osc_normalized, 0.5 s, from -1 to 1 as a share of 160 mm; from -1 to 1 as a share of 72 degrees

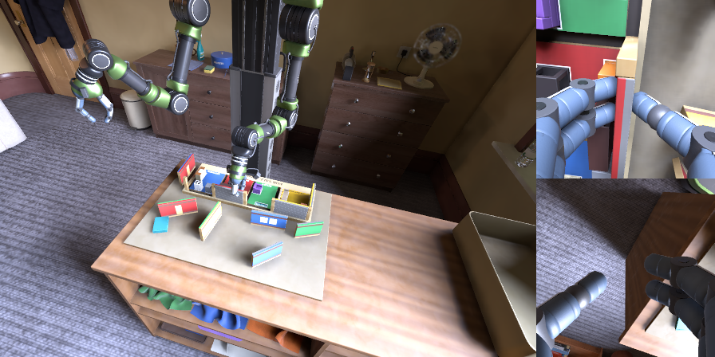R 490 -422 303, 0 0 -100, -56 83 0, 30, tips 0 -24 146, 12 23 146, -12 23 147. L 477 134 95, -8 -3 -100, 100 2 -8, 7, tips 0 12 145, 12 -13 146, -12 -12 147. Base. Camera 1136 393 825, -72 -15 -68, -28 96 8

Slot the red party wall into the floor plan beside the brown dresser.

[0.000, 0.000, 0.000, 0.000, 0.000, 0.000, 0.54, 0.000, 0.000, 0.000, 0.000, 0.000, 0.000, 0.000, 0.000, 0.000, 0.000, 0.000, 0.000, 0.000, 0.000, 0.000, 0.70, 0.000, 0.105, 0.028, 0.000, -0.096, 0.022, 0.000, -0.095, 0.025, 0.000, 0.000, 0.000]
